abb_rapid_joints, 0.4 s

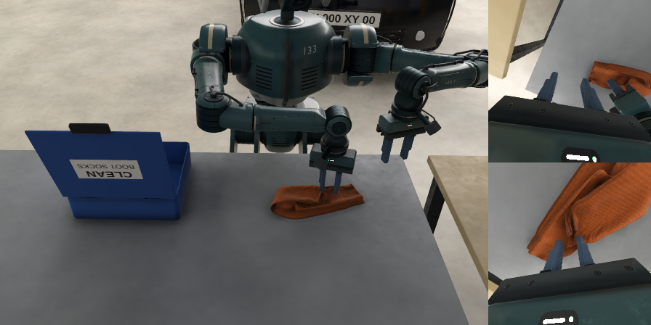R joints 88 -4 -92 86 -92 88 107, 378 113 32, 1 0 -100, -29 -96 -1, 26. L joints 98 68 -84 123 101 -99 -105, 364 273 129, -1 -1 -100, 33 -95 1, 45. Torso joints 308. Base. Camera 1330 -73 831, -80 -3 -60, -3 100 -1
T_ROB_R: MoveAbsJ [87.9,-4.0,-92.1,86.0,-92.3,87.7,107.2], vmax, fine, tool0;
T_ROB_R: g_MoveTo 26.2;
T_ROB_L: MoveAbsJ [98.2,67.8,-84.4,122.8,100.6,-99.2,-104.9], vmax, fine, tool0;
T_ROB_L: g_MoveTo 44.8;
Set_torso [308.4];
Set_base [0.0,0.0,0.0];

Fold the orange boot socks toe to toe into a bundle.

T_ROB_R: MoveAbsJ [89.0,-3.8,-91.1,86.4,-91.4,88.6,107.3], vmax, fine, tool0;
Set_base [0.0,0.1,0.0];
